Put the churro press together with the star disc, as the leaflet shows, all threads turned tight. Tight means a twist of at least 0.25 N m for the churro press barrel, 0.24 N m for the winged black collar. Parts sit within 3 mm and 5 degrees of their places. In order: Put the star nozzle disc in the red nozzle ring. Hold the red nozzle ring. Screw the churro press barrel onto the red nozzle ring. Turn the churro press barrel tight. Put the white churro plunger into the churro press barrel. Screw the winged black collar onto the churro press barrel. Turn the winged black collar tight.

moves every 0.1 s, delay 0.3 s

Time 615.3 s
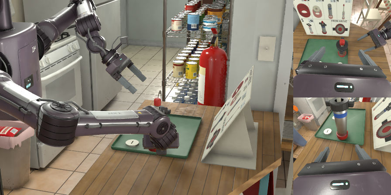C520 R512659562497556583600500503085e446597470 L495618599572567483472506404110e433555681

L499498503496496498500e511544504
L500498508e504532503
L499499504499498499500
L498499500
hold
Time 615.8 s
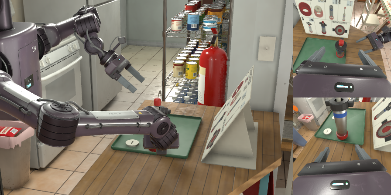C520 R512659562497556583600500503085e446597470 L494617599575564483477500403110e438570683

hold
hold
hold
hold
hold
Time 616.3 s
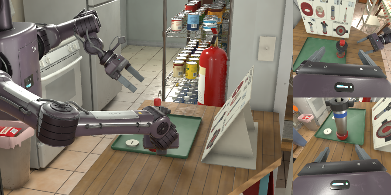C520 R512659562497556583600500503085e446597470 L494617599575564483478500402110e438573683

hold
hold
hold
hold
hold
